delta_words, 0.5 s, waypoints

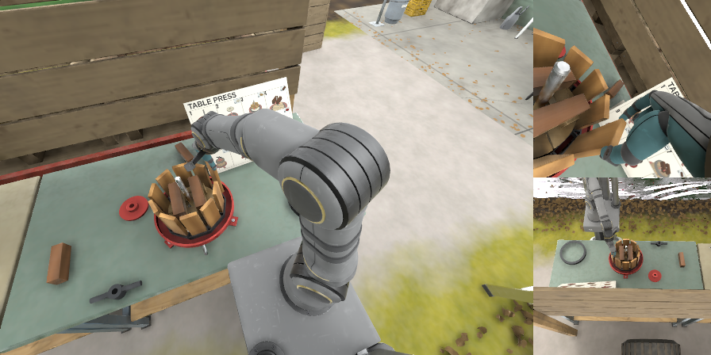R -177 512 413, 10 99 -1, -65 7 76, 29, tips 13 11 104, 12 67 105, 5 38 53. Base. Camera 747, 0 82 57, 100 0 0

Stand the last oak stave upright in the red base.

R left 5 down 5 near 4 tipaway 0 close 15t501511499i501488499m500500500 B500500500
